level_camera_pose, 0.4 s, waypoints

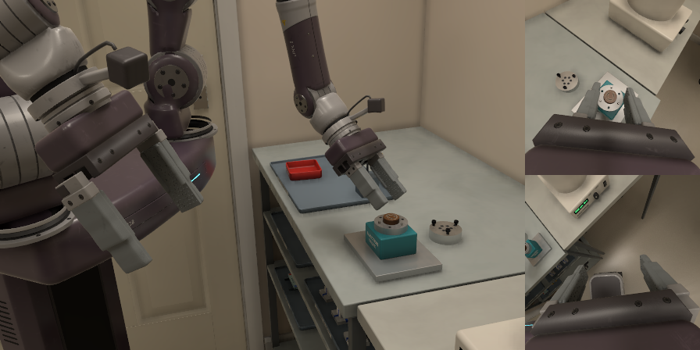R -110 223 434, 48 87 -10, -34 8 -94, 94. L 192 388 813, 49 67 -55, -74 -1 -67, 43. Base. Camera 503, -3 38 92, 100 7 0
R472556358548587490466508406094 L548597453549567445426499433043 B500500500

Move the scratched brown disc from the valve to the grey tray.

R473556358 L549603452550567445426500432044
